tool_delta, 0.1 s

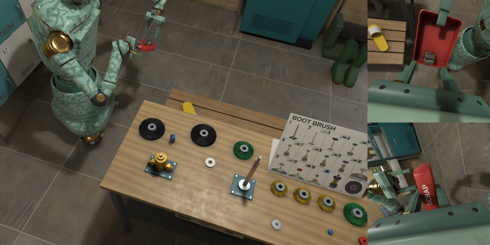R -198 1162 1369, 39 54 75, -24 84 -48, 34. L -132 1162 1482, -25 83 -50, -89 1 46, 62. Base. Camera 1994, 5 82 58, 100 -6 0

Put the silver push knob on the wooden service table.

R500483488500500500491 L512500484500500500500 B500500500
